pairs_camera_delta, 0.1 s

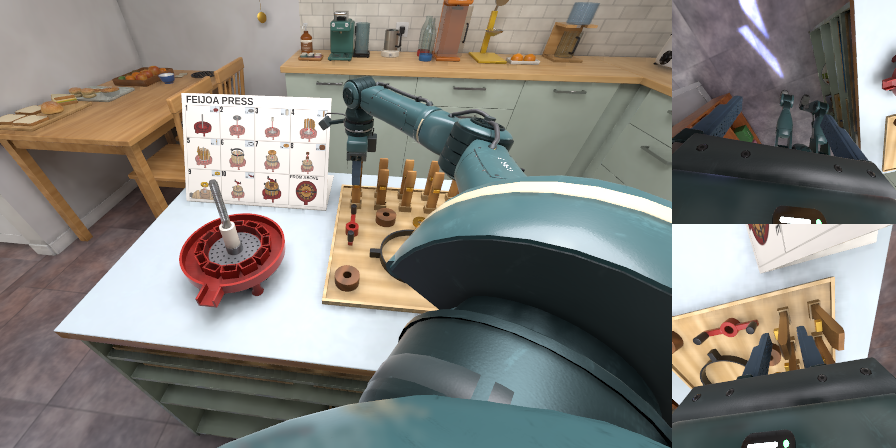R 54 -128 759, 1 76 65, 11 -65 75, 36. L -438 134 105, 0 75 66, 65 -50 58, 110. Base. Head -50 41. Camera 511, 0 -75 -66

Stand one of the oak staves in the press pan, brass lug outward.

R: position x=+1 y=+0 z=+0 grip=-29 | L: position x=+0 y=+0 z=+0 | base forward=+0 left=+0 turn_left=+0.0 | head pan=+0.1 tilt=+0.0
